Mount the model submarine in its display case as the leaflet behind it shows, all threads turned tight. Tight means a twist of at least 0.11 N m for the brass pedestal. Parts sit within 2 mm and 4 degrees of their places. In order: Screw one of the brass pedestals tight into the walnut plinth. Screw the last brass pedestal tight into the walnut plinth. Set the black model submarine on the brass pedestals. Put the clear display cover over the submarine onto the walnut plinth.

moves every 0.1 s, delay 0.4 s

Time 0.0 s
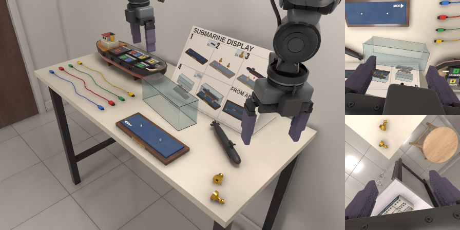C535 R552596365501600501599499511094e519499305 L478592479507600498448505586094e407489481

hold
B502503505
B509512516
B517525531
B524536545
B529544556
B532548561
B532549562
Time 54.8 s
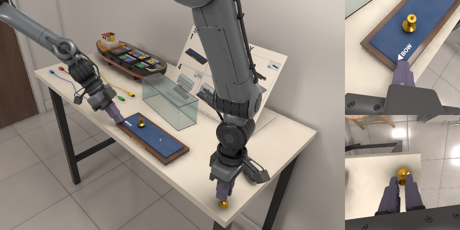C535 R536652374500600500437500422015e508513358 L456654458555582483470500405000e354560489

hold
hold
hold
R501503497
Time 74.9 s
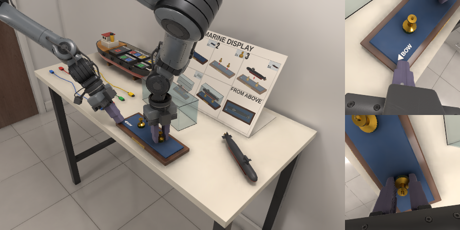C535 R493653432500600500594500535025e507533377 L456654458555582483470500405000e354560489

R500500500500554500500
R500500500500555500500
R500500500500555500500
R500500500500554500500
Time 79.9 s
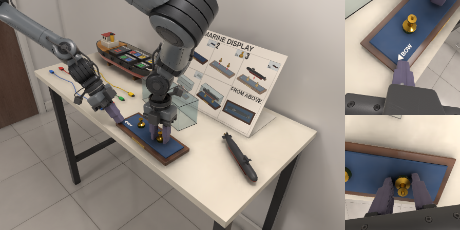C535 R493653432500600500592500461034e505536375 L456654458555582483470500405000e354560489

R500500499500452500500
R500500499500461500466
R500500500500478500500
hold
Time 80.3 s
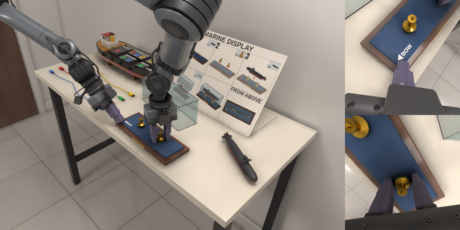C535 R493653432500600500591500542034e507534377 L456654458555582483470500405000e354560489

hold
R500500500500504500500
R500500500500517500500
R500500500500533500500
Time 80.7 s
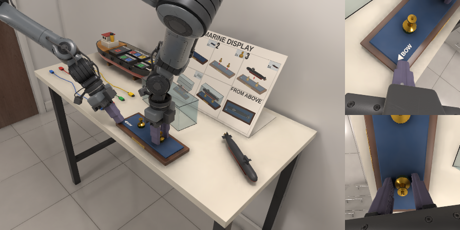C535 R493653432500600500562500578028e508532379 L456654458555582483470500405000e354560489

R500500500500545500500
R500500500500551500500
R500500500500554500500
R500500500500554500500
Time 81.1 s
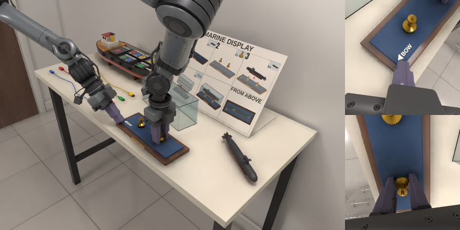C535 R493653432500600500575500566025e507533379 L456654458555582483470500405000e354560489

R500500500500554500500
R500500500500555500500
R500500500500555500500
R500500500500554500500
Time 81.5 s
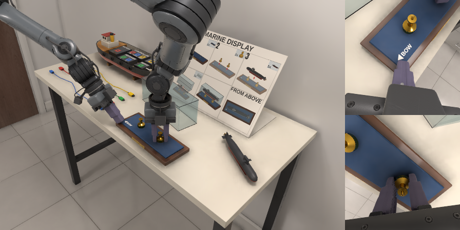C535 R493653432500600500600500494025e506535377 L456654458555582483470500405000e354560489

R500500500500554500500
R500500500500555500500
R500500500500555500500
R500500500500554500500
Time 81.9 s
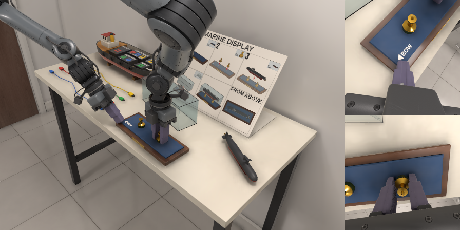C535 R493653432500600500563500422025e504537374 L456654458555582483470500405000e354560489

R500500500500554500500
R500500500500555500500
R500500500500555500500
R500500500500554500500
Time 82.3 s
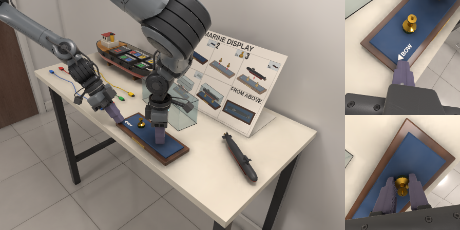C535 R493653432500600500485500401025e502540372 L456654458555582483470500405000e354560489

R500500500500554500500
R500500500500555500500
R500500500500555500500
R500500500500554500500e490509495
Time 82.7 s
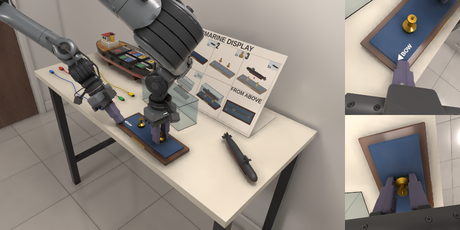C535 R493653432500600500417500444025e498543369 L456654458555582483470500405000e354560489

R500500500500554500500
R500500500500554500500
R500500500500548500500
R500500500500538500510
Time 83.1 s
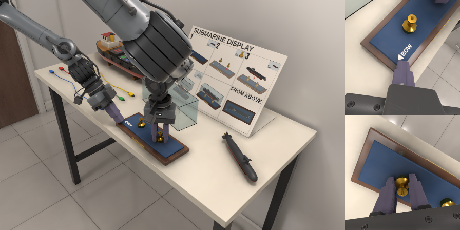C535 R493653432500600500403500523025e494547366 L456654458555582483470500405000e354560489

R500500500500522500509
R500500500500508500500
R500500500500502500500
hold
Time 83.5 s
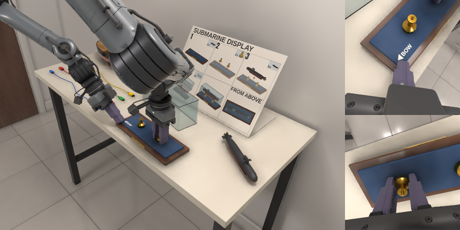C535 R493653432500600500445500584025e488552364 L456654458555582483470500405000e354560489

R501500499
hold
hold
hold
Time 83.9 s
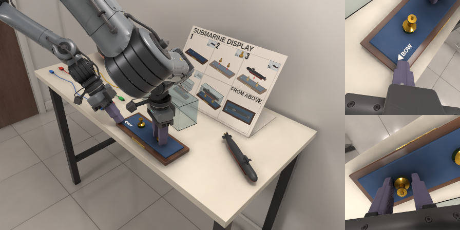C535 R493653432500600500457500590034e486554363 L456654458555582483470500405000e354560488

R501500500500483500500
R501500500500465500500
R501499499500455500500
R500499499500449500500
R500500499500446500500
R500500499500445500500
R500500500500445500500
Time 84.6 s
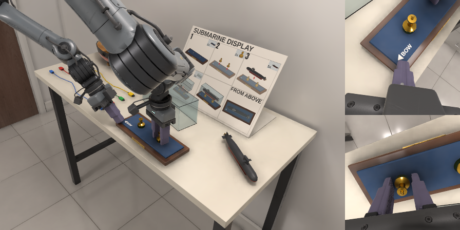C535 R493653432500600500435500576034e489552364 L456654458555582483470500405000e354560488

R500500500500446500500
R500500499500446500500
R501500499500445500500
R500500500500445500500
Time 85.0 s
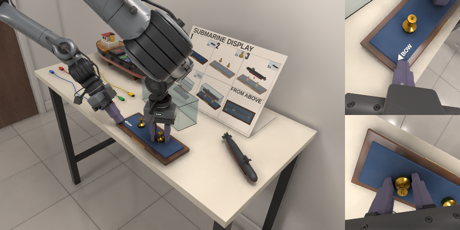C535 R493653432500600500400500506034e495546367 L456654458555582483470500405000e354560489

R500499499500445500500
R500499499500445500500
R501500499500446500500
R500500500500446500500
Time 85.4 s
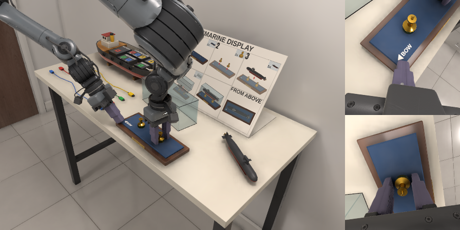C535 R493653432500600500428500431034e499542369 L456654458555582483470500405000e354560489

R500500500500445500500
R501500499500445500500
R501500499500446500500
R500500500500445500500
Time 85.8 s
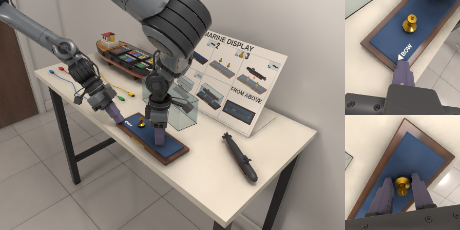C535 R493653432500600500503500400034e502539372 L456654458555582483470500405000e354560489

R500500500500445500500
R500500499500445500500
R500500499500445500500
R501500499500446500500
